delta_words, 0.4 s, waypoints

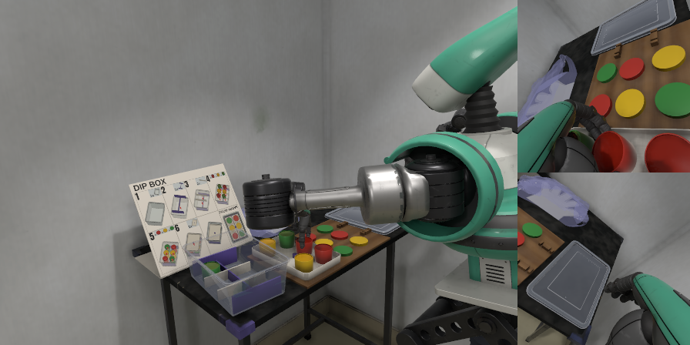R 560 342 1238, 0 100 1, -66 -1 75, 96, tips 15 -12 123, 21 106 124, 4 106 125, -13 107 122, -28 104 102. L 117 494 1070, 0 100 -1, -25 -1 -97, 50, tips 15 -14 125, 24 -79 126, 7 -79 126, -10 -40 66, -22 -39 59. Base. Camera 1341, -1 24 97, 100 5 0

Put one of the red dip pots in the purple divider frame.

Rt500500500i500500500m500500500r500500500l500500500 L up 13 close 17t501485498i499506499m499506498r500500496l501500497 B500500500
